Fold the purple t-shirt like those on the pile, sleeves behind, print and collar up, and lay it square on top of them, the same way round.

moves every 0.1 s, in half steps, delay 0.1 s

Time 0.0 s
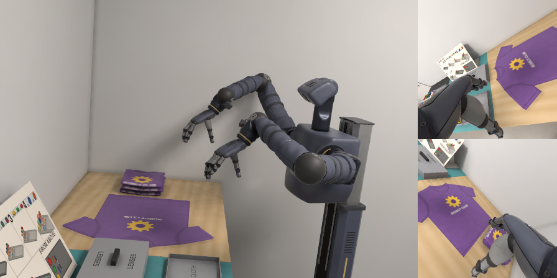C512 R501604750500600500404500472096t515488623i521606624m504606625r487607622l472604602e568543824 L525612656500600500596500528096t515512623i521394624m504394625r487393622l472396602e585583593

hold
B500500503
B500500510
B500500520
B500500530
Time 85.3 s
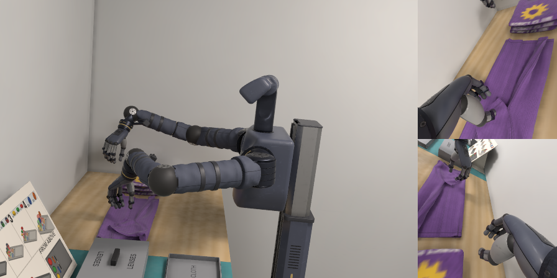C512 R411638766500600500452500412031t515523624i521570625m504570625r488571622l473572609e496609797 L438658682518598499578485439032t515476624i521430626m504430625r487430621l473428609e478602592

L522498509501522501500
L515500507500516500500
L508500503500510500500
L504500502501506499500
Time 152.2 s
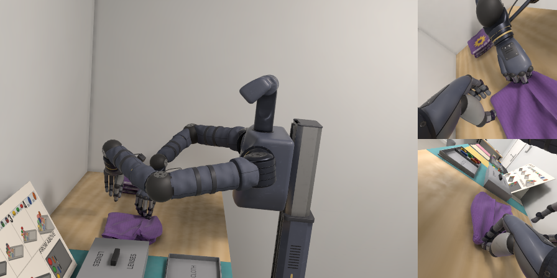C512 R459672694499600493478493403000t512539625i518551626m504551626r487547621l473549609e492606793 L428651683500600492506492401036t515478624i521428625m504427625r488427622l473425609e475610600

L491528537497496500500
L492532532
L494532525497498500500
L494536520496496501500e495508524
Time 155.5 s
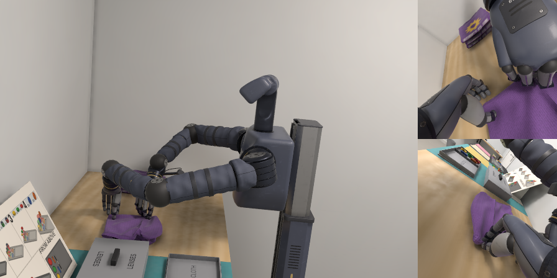C512 R459672694499600493478493403000t512539625i518551626m504551626r487547621l473549609e492606793 L425674693501599488510488401036t515479624i521428625m504427625r488427622l473425609e474619614

hold
L500504500
hold
L500504500
hold
Li500499501
L501506499
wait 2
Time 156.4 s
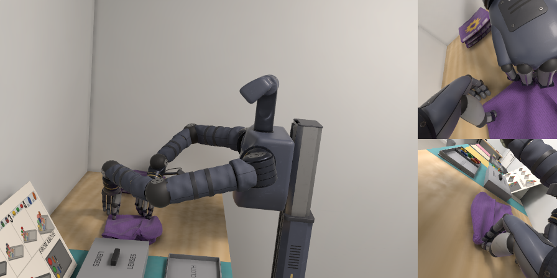C512 R459672694499600493478493403000t512539625i518551626m504551626r487547621l473549609e492606793 L425674693501599488510488401036t515479624i521429626m504427625r488427622l473425609e474620613

Lt500496500i500505500m500505500r500506500l500505500
hold
L500506497t500495500i500506500m500505500r500506500l500505500
Lt500495500i500506500m500505500r500506500l500505500
Li500506500m500505500r500506500l500505500
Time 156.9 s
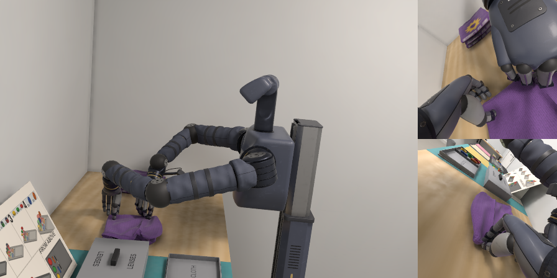C512 R459672694499600493478493403000t512539625i518551626m504551626r487547621l473549609e492606793 L425674693501599488510488401029t515477624i521434626m504433625r488433622l473430609e474620613

Lt500495500i500506500m500505500r500506500l500505500
Lt500494500i500506500m500505500r500506499l500505500
Lt500494500i500506500m500505500r500506499l500505500
Lt500498500i500506500m500505500r500506500l500505500
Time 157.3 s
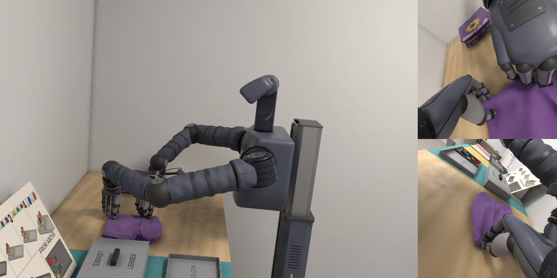C512 R459672694499600493478493403000t512539625i518551626m504551626r487547621l473549609e492606793 L425674692501599487510487401021t515475625i521440626m504438625r488439622l472436609e474620613

Li500507500m500505500r500505500l500505500
Lt500498499i500507499m500505500r500505500l500505500
Li500508498m500506500r500505500l500505500
L500506500i500508498m500506500r500505500l500505500
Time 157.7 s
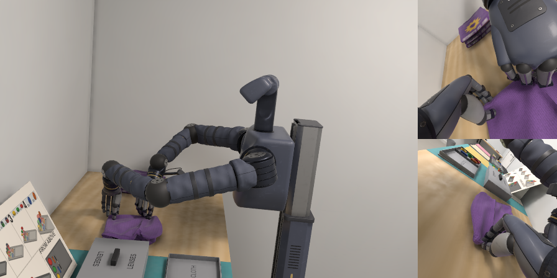C512 R459672694499600493478493403000t512539625i518551626m504551626r487547621l473549609e492606793 L425674693501599487510487401016t515476625i521446626m504445626r488447622l472443609e474620614

Lm500506499r500505500l500505500
Lm500506499r500504500l500505500
L499506499t501489499m500502499l501504500
Lt502480496i499507497m500503498
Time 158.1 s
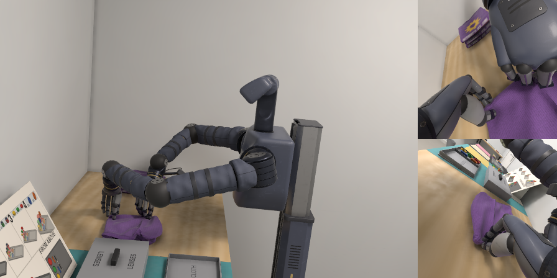C512 R459672694499600493478493403000t512539625i518551626m504551626r487547621l473549609e492606793 L425674693501599487510487401012t514477625i521450625m504450626r488452622l472448609e474620614

Lt502473493i498511495m501505497
Lt502474492i498511495l500501500
L500508500
Lm500505498
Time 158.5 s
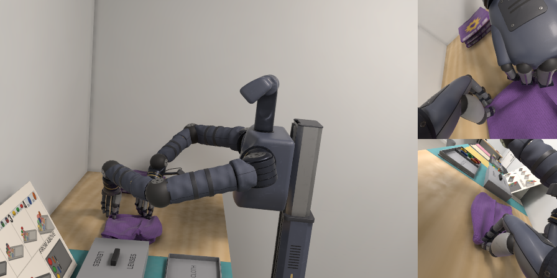C512 R459672694499600493478493403000t512539625i518551626m504551626r487547621l473549609e492606793 L425674692501599487510487401004t515470624i519452625m505451625r488453622l473451609e474620614

L499506501i501511495
Lt503478493
Li501512495
hold
L500504500m500506497
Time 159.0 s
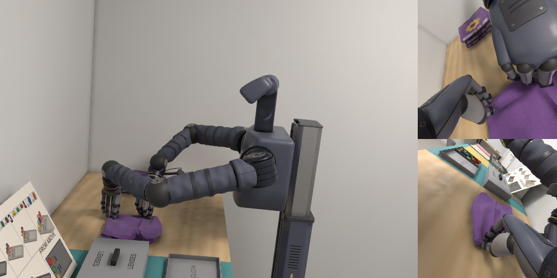C512 R459672694499600493478493403000t512539625i518551626m504551626r487547621l473549609e492606793 L425674693501599487510487401003t516470624i524453625m504452625r488453622l472451609e474620614

Lt501477493i494509496
hold
Lt501476493
L500506500i499512495m501507498
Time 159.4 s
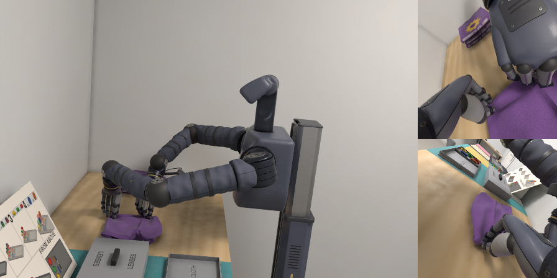C512 R459672694499600493478493403000t512539625i518551626m504551626r487547621l473549609e492606793 L425674693501599487510487401002t515470624i520452625m503452625r488453622l472451609e474620614

hold
Lm501507497
Lt502475492i495510496
hold
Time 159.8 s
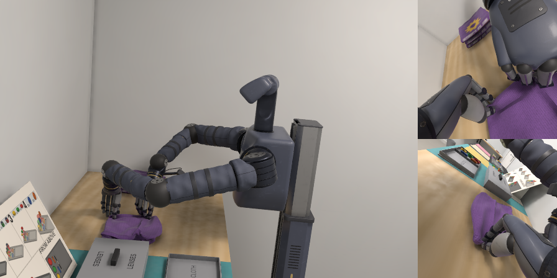C512 R459672694499600493478493403000t512539625i518551626m504551626r487547621l473549609e492606793 L425674693501599488510487401002t515470625i525455624m503453626r488453622l472451609e474620614

hold
Li499511495
hold
hold
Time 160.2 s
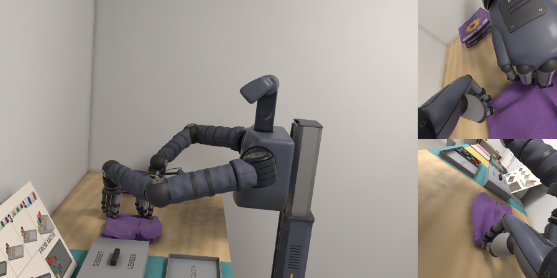C512 R459672694499600493478493403000t512539625i518551626m504551626r487547621l473549609e492606793 L425674693501599487510487401002t515470625i522454624m503453626r488453622l472451609e474620614

R500498500 L499504499i496509496
R500496500 L500502497i495508496
R499494499503500500500 L500498497
R499490499 L499492499503500500500
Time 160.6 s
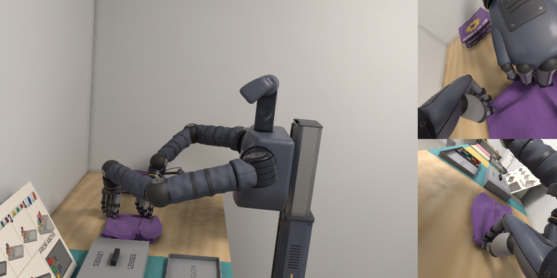C512 R459672694499600493478493403000t512539625i518551626m504551626r487547622l473549609e492606793 L425674693501599487510487401001t514470625i520454624m503453626r488453622l472451609e474620614

R500486497 L497486497i500511495
R501482499501500499500 L500480497503500500500
R501480499 L500474497504500502500
R500476497504500499500 L500470497
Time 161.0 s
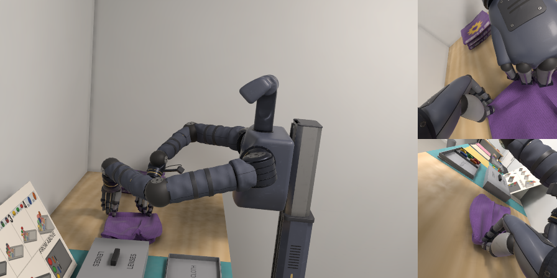C512 R459668694499600495478495403000t512539625i518551626m504551626r487547622l473549609e491605792 L425670692501599489510489401001t514468625i519452625m503452626r488453622l472451609e474619612

R500472497 L500466497504498502500
R500468497504500499500 L500464500506500500500
R501464499506500500500 L500460500506500500500
R501460499506500500500e493468493 L499456499506500500500
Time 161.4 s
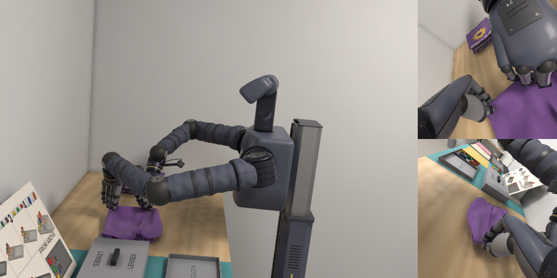C512 R459662694500600498478498403000t512539625i518551626m504551626r487547622l473549609e491601792 L425663692500600493510493401001t514468625i519452625m503452626r488453622l472451609e474617610

R501456499507500499500 L499454499506500500500
R500454497508500500500 L501454499508502500500
R500452497508500500500 L500452500508502500500
R499452499508502500500 L499452499508500500500
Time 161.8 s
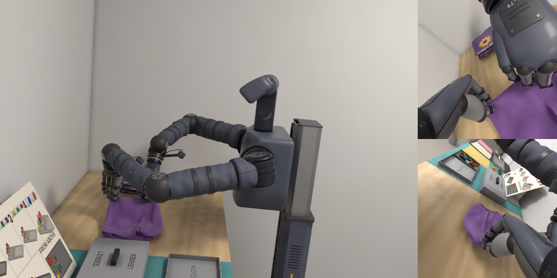C512 R459653693500600503478503403000t512539625i518551626m504551626r487547622l473549609e489595790 L425653692500600498510498400001t514468625i519451625m503452626r488453622l472451609e474614608

R500452500508502500500 L499452499507500499500e500478489
R501452499508502500500 L500454497507502499500
R500452497508502500500 L500454500508502500500
R499452499507500502500e499466490 L500454500508500500500
